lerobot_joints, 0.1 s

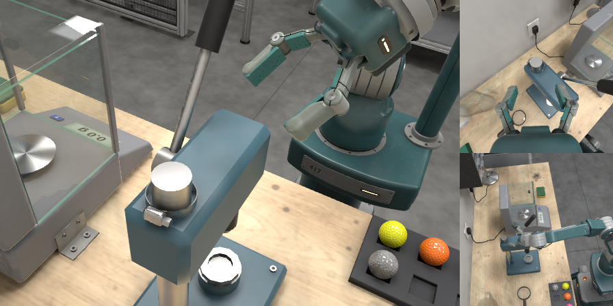R joints -12 15 69 140 -64 57, 615 4 394, 61 -47 -64, -61 -79 0, 59. Camera 880 94 597, -66 -30 -68, -48 88 8
{"j1.pos": -11.5, "j2.pos": 14.9, "j3.pos": 69.3, "j4.pos": 140.1, "j5.pos": -64.3, "j6.pos": 56.6, "grip.pos": 84}

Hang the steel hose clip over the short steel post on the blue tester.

{"j1.pos": -13.3, "j2.pos": 13.0, "j3.pos": 70.7, "j4.pos": 139.5, "j5.pos": -66.1, "j6.pos": 57.7, "grip.pos": 84}
